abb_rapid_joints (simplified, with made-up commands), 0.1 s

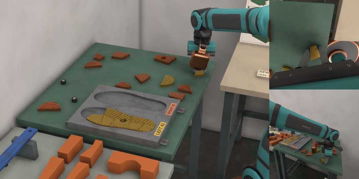R joints 37 -10 120 0 71 -149, 439 -283 20, 0 0 -100, -92 -38 0, 32. Camera -86 1304 930, 40 -76 -52, -89 -46 -1
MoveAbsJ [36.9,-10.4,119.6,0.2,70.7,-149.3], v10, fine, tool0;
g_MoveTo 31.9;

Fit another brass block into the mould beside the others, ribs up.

MoveAbsJ [34.9,-11.1,118.3,0.2,72.7,-146.5], v80, fine, tool0;
g_MoveTo 22.1;
